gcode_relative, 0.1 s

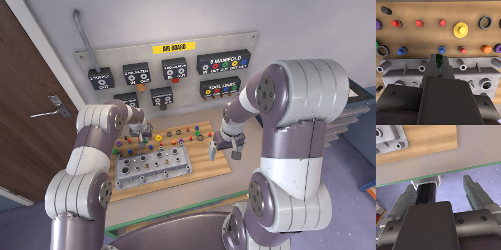R 338 -238 251, 0 0 -100, 0 -100 0, 94. L 586 71 113, 21 -3 -98, -18 -98 0, 12. Base. Camera 18 -18 849, 63 -15 -76, -23 -97 0

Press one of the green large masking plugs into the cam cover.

T2 G91 G1 X-17.9 Y-11.3 Z2.0 A-0.4 B0.1 C-1.2 S0.0
